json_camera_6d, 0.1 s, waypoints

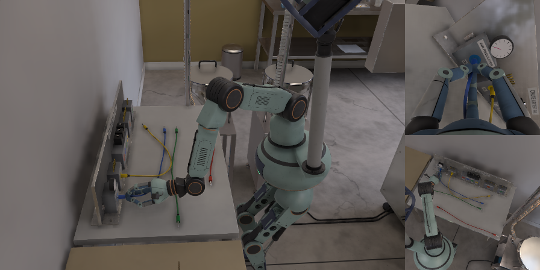R -273 228 1338, -98 20 5, -16 -89 43, 1, tips 0 -7 146, 5 2 146, -11 7 146. Base. Camera 1856, 2 -82 -57
{"arm": {"position": [-0.273, 0.228, 1.338], "rotation": [-0.127, -0.409, -0.904, -0.162, -0.891, 0.425], "gripper": 0.001, "thumb": [0.000, -0.007, 0.146], "index": [0.005, 0.002, 0.146], "middle": [-0.011, 0.007, 0.146]}, "base": [0.000, 0.000, 0.000]}

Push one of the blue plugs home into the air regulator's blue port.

{"arm": {"position": [-0.295, 0.229, 1.338], "rotation": [-0.130, -0.403, -0.906, -0.163, -0.893, 0.420], "gripper": 0.041, "thumb": [0.000, 0.021, 0.125], "index": [-0.030, -0.017, 0.111], "middle": [0.026, -0.015, 0.113]}, "base": [0.000, 0.000, -0.001]}
